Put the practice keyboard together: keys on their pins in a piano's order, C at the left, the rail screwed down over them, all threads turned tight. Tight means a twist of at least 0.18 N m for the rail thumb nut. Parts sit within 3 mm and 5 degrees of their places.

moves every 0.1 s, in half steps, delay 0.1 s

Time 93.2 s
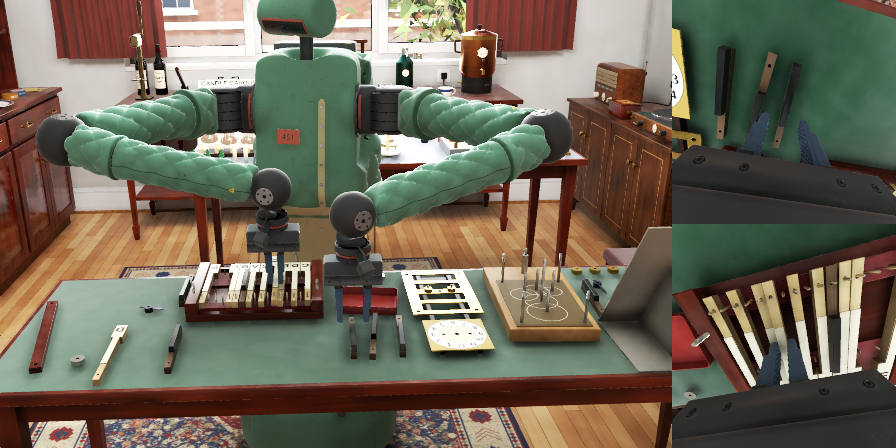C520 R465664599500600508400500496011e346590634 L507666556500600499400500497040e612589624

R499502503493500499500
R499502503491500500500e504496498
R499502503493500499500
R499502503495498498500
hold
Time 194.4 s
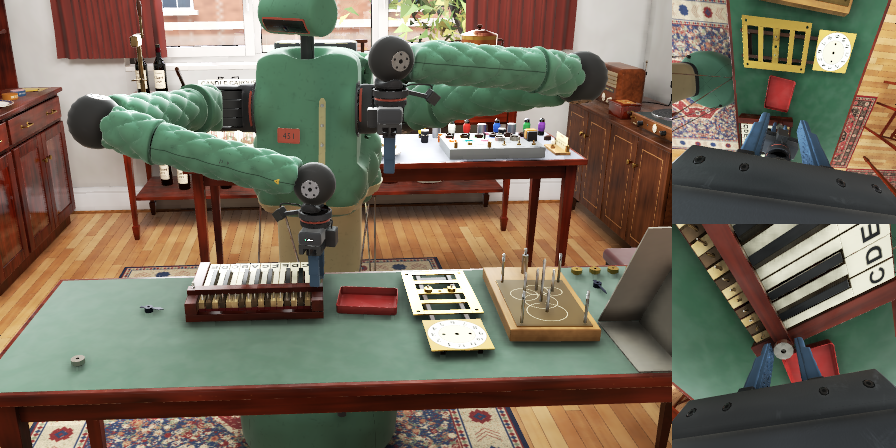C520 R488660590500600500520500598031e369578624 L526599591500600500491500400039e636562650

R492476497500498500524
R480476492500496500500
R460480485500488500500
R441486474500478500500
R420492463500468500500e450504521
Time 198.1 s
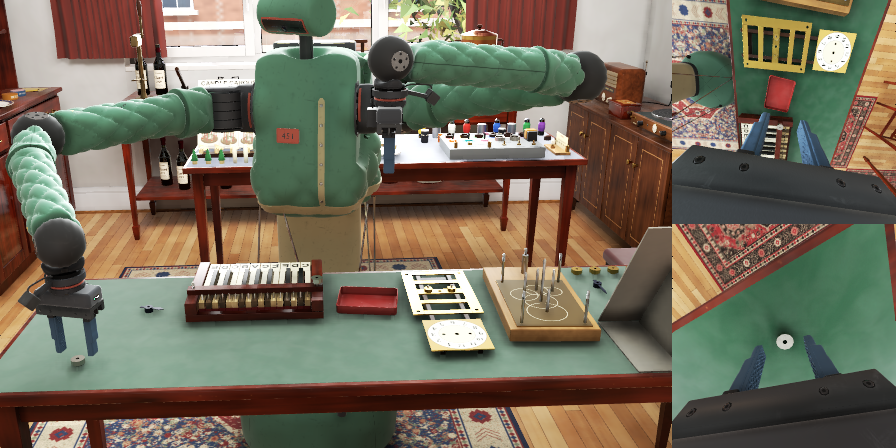C520 R377670535500600500402500520055e326592649 L526599591500600500491500400039e637562650

R501526502
R499522503
R499516503
hold
hold
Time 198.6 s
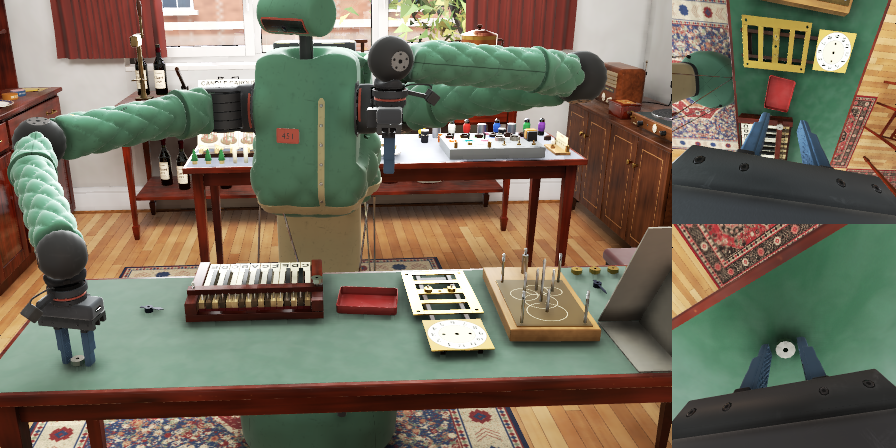C520 R377676535500600500402500520036e326595649 L526599591500600500491500400039e637562650

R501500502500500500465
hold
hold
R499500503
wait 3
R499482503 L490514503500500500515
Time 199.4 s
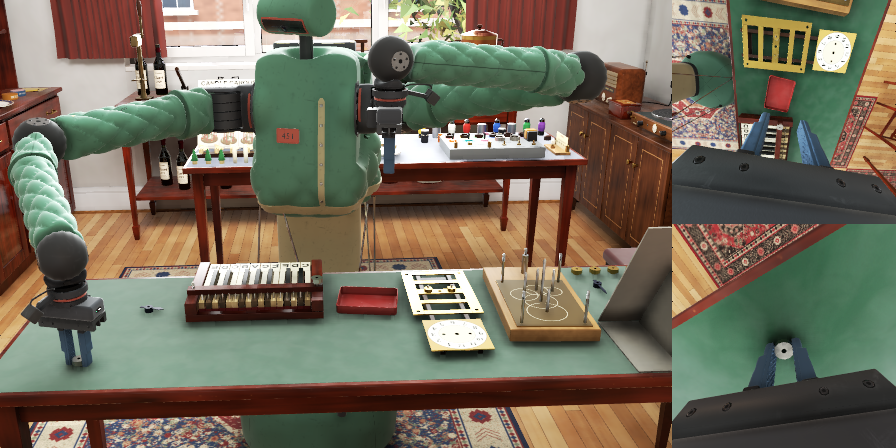C520 R377676535500600500402500520023e326595649 L526599591500600500491500400039e637562650

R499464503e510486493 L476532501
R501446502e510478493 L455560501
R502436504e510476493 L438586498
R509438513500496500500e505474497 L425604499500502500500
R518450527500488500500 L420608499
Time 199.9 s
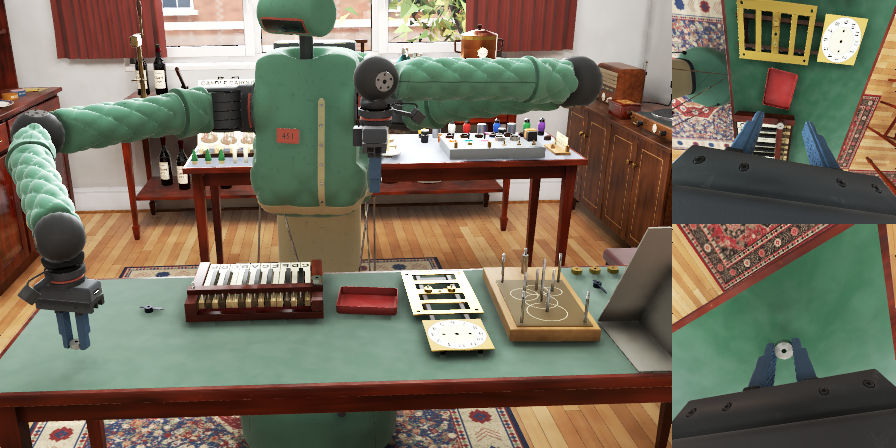C520 R377665535500600500402500520023e325590650 L517611591500600500490500400054e631565644

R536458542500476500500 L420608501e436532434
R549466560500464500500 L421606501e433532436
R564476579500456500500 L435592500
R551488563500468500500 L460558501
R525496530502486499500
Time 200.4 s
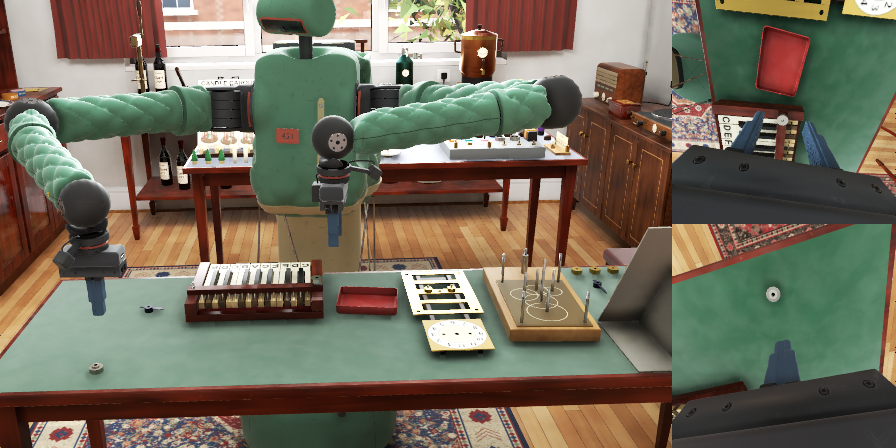C520 R388655548500600499400500495000e321584655 L497639590500600501490501401054e616573629

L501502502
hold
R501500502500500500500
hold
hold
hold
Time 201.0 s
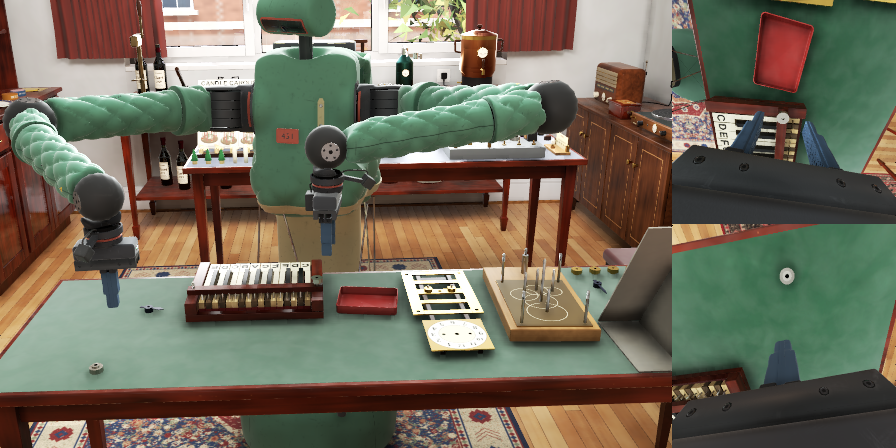C520 R391654551500600500401500489000e320585656 L494641590500600500490500401054e615574628

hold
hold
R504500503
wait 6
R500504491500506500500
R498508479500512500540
